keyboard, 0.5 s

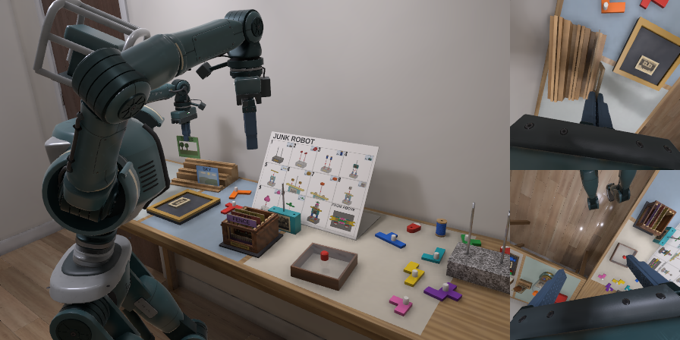R -24 231 827, 0 100 0, -6 0 100, 110. L -309 461 1658, 1 100 0, -49 0 -87, 2. Base. Camera 682, -2 35 94, 100 6 0

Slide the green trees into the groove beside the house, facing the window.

L> d78 r16 s92 e1 l1 x2
